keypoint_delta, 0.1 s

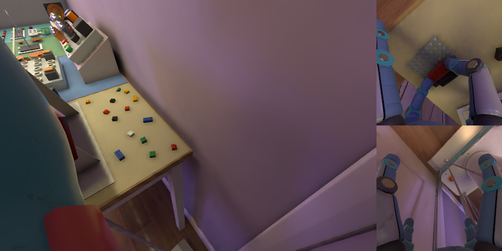R 185 517 -212, -1 100 -1, -68 0 73, 126, tips 0 -73 123, 72 0 123, 0 72 123, -72 0 123. L -438 368 29, 0 100 1, -73 -1 69, 28, tips 0 19 123, 87 0 116, 0 -22 123, -87 0 116. Base. Head 47 45. Camera 1188, 0 71 71, 100 0 0

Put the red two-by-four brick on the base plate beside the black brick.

R500500500i500500500r500500500 L500499500511499490489499510t500496498i500500500m500508497r500500500 B500500500 E500500
